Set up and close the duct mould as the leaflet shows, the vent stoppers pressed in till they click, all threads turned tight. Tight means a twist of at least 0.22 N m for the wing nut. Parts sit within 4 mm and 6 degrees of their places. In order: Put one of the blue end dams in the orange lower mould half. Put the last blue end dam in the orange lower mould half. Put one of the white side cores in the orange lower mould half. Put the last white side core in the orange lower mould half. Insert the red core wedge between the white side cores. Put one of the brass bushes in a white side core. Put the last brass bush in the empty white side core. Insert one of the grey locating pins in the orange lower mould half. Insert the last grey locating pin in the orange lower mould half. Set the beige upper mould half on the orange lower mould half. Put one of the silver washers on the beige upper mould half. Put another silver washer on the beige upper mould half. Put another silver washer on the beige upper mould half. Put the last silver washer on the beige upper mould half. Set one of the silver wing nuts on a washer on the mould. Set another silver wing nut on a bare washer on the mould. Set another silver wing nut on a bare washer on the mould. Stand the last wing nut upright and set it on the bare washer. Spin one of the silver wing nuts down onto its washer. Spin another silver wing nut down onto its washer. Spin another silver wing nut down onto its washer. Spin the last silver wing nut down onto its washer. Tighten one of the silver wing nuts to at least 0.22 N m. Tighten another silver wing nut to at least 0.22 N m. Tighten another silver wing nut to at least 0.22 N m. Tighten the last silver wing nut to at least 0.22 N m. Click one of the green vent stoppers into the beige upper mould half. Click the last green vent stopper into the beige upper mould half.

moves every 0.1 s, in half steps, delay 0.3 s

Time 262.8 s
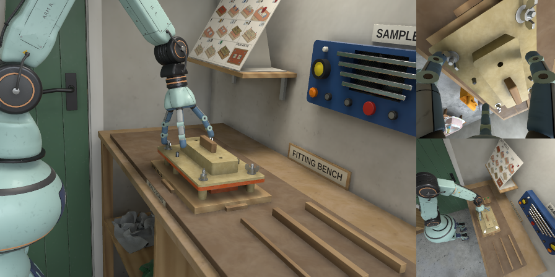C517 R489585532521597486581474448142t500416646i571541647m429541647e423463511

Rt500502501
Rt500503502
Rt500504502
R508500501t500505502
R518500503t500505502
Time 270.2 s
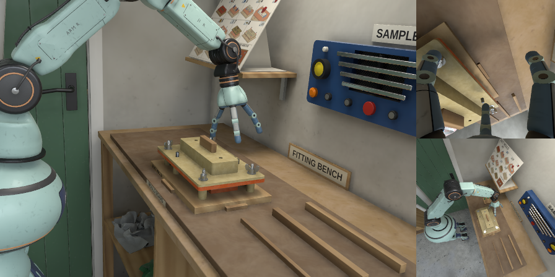C517 R528585545522597486581474448142t500412644i571541647m429541647e446482520

R462500482
R458500497
R467500519
R479502533t500497499
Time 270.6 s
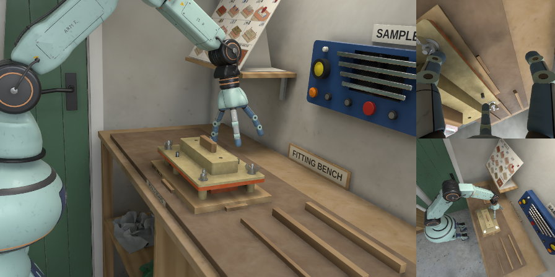C517 R524585538522597486580474447142t500421647i571541647m429541647e443477517

R498502538t500495499
R514500537t500494498
R528500531t500494498
R535500520
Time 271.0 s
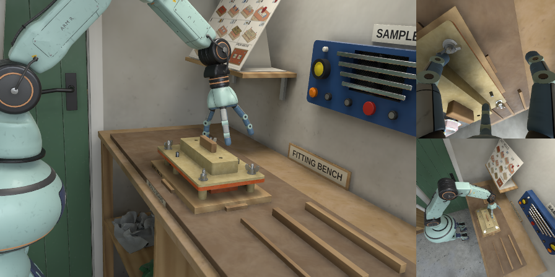C517 R518585542522597486581474448142t500423648i571541647m429541647e441477519

R538502500t500499500
R537500482t500501501
R523500467t500503501
R504500462t500506502
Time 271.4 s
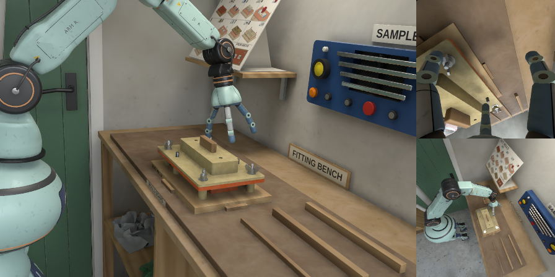C517 R524585547522597486581474448142t500414645i571541647m429541647e445481521

R488500464t500508503
R479502468
R483500481t500505502
R491500493
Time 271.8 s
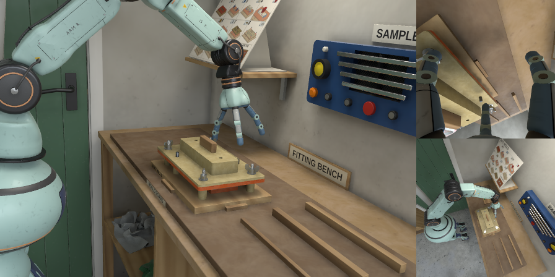C517 R527585541522597486581474447142t500415645i571541647m429541647e445480518

Rt500499500
Rt500498499
R498500500t500497499
R488500498
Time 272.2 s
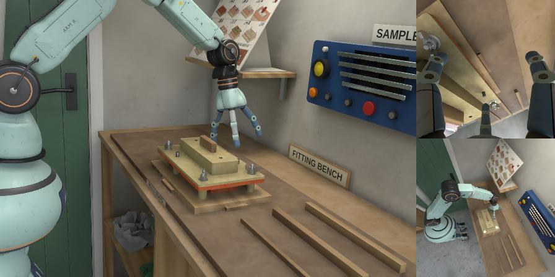C517 R525585538522597486581474447142t500422648i571541647m429541647e444478517

R480500497t500496498
R484500498t500496498
Rt500495498
Rt500494498
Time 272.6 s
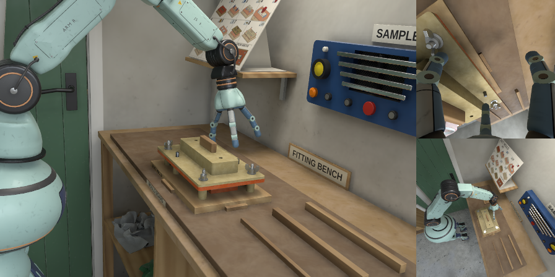C517 R523585537522597486581474447142t500421648i571541647m429541647e443477517

Rt500493498
hold
Rt500494497
Rt500494497
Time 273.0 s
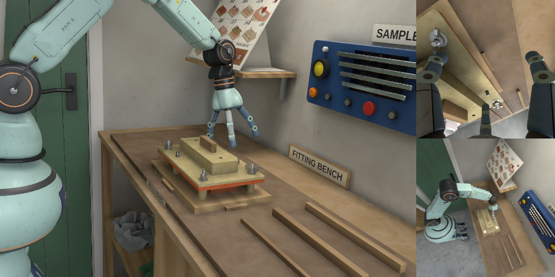C517 R522585537522597486581474447142t500420647i571541647m429541647e442477517

hold
R502500502t500493497
R504498503
R506498503
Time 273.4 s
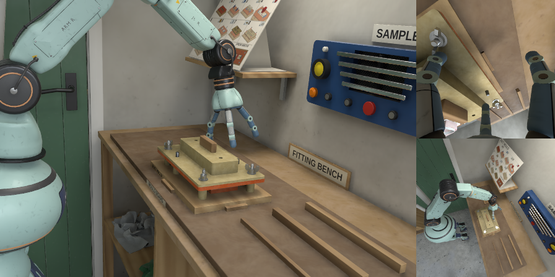C517 R522585537522596486581474448142t500419647i571541647m429541647e442477517

R507498505
R507496505
R506496503t500496499
R504492501t500498500
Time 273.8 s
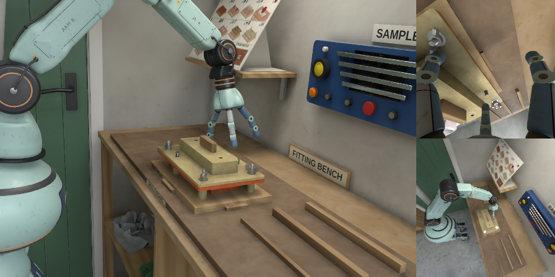C517 R523585537522596486581474448142t500416646i571541647m429541647e443477517

R502488500
R500484502t500501500
R500484500t500503501
R500482500t500504501
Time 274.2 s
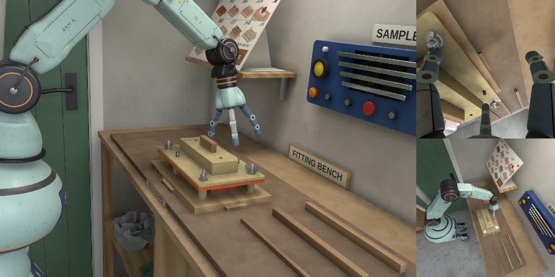C517 R524583538522597486581474448142t500414645i571541647m429541647e443477517

R500480500
R496478499
R494478499500496502500t500506500i494497500m505497500
R488482500500494502500t500513500i489494500m511494500
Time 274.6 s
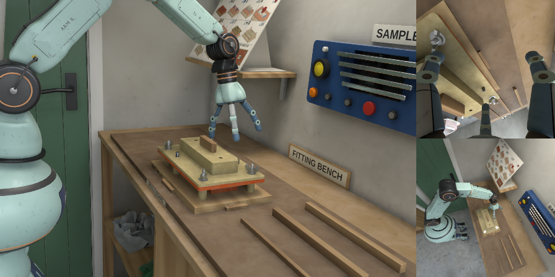C517 R524579538522597486581474447142t500418646i571541647m429541647e441476516

R480486501500492502500t500512500m510494500
R474490500500488502500t500510500i491495499m509495499
R472496500500486502500t500506500i491495499m509494499
R472500500500486502500t500505500i490495500m510494500
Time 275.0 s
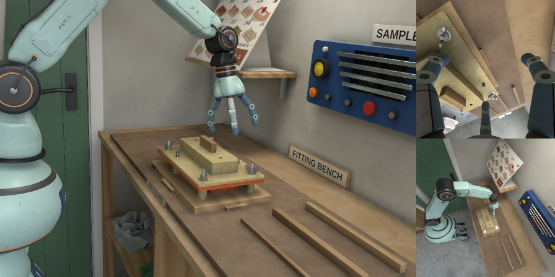C517 R521575538522597487583475451126t500429647i562535647m438536647e438473515

R472502500500486502500t500505500i489494500m511494500
R472502500500488502500t500506500i489494500m511494500
R470500499500488502500t500507500i490494500m511494500
R470500499498486502500t500508500i490494500m511494500
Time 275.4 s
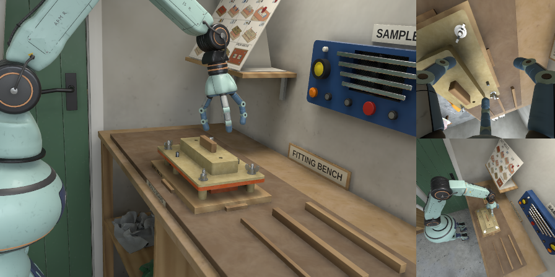C517 R515575538522597489588476460104t500437647i550529647m450529646e434470514

R472500500498486502500t500509500i490494500m511494500
R472502500500488502500t500509500i490494500m510494500
R469502501500488502500t500509500i490494500m510494500
R469502501500486502500t500511500i490494500m510494500
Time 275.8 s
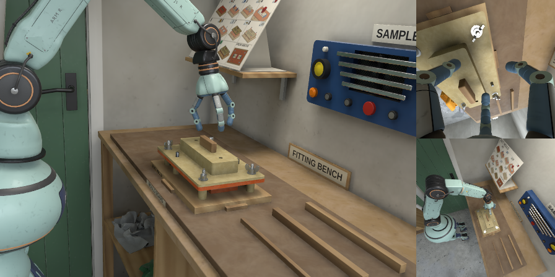C517 R509575538522597490592476470078t500446647i538522647m463522646e430467512

R472500500500486502500t500512500i490494500m510494500
R472500500500486502500t500512500i490494500m510494500
R470502499500486502500t500512500i489494500m510494500
R470500499500486502500t500512500i495497500m504497500
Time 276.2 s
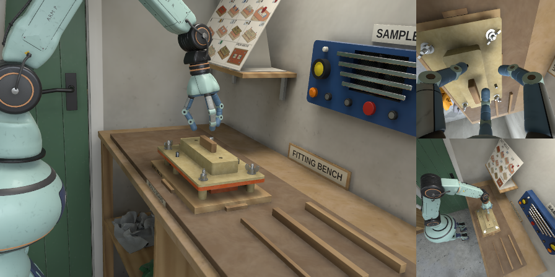C517 R502575538522597492595477479051t500459647i527515647m474515647e426464511

R470500499500486502500t500512500i495497500m505497500
R472502500500488502500t500509500i499499500m501500500
R472502500500488502500t500507497i488493495m512493495
R472500500500486502500t500505500i498499500m501499500
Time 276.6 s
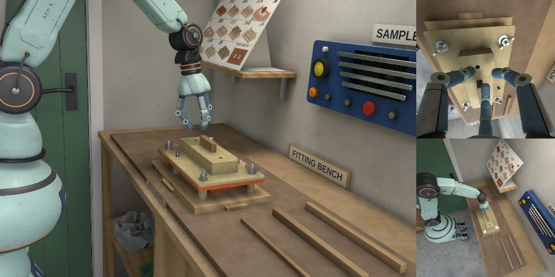C517 R496576538522597494597478489028t500474647i518510647m482510647e421462509

R470500499500486502500t500509496i488493494m511493494
R470502499500486502500t500501501i504502502m496502502
R472502500500486500500
R472502500498486500500i507504503
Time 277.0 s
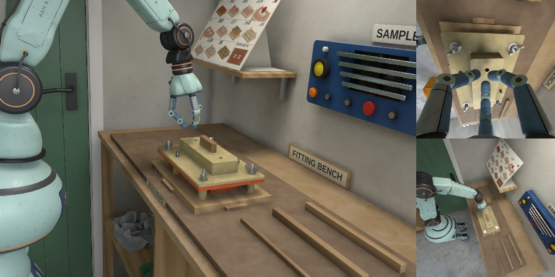C517 R489576538521598496598479499012t500483645i511506645m489506645e417460508

R471500502498488502500
R469500501500488502500
R470502499500486502500m499501500
R472502498500486500500
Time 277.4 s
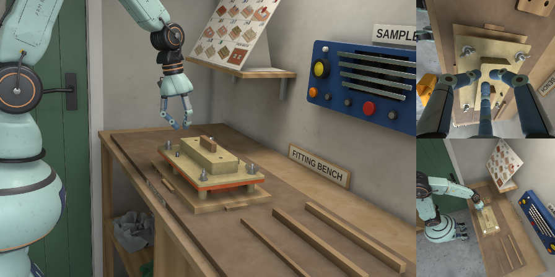C517 R483576538521598497597479509019t500482646i515508646m485508646e413458506

R474502500500488500500
R476506500500490502500
R480510501500490502500
R484514499500492500500
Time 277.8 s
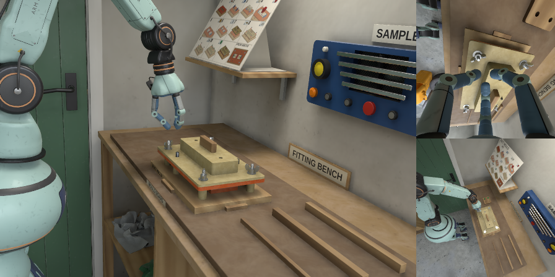C517 R477577538521598499596479519020t500482646i516509647m484509646e410457504

R488518500500494500500
R494518499
R496518499
R498514500
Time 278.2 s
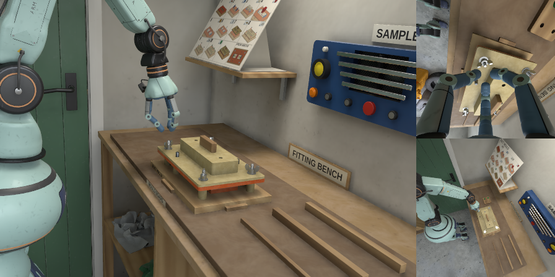C517 R473580538521598500595480525020t500482646i516509647m484509646e409457504

R500512500
R500512500
R500510500
R500506500
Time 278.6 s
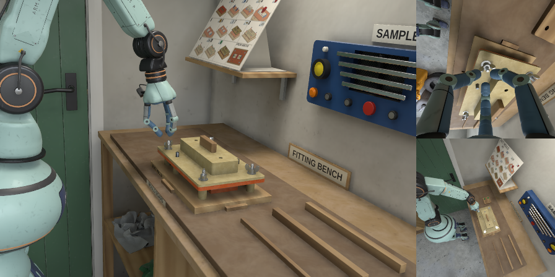C517 R473583538521598500595480525020t500482646i516509647m484509646e411457506

R500504500
hold
hold
hold
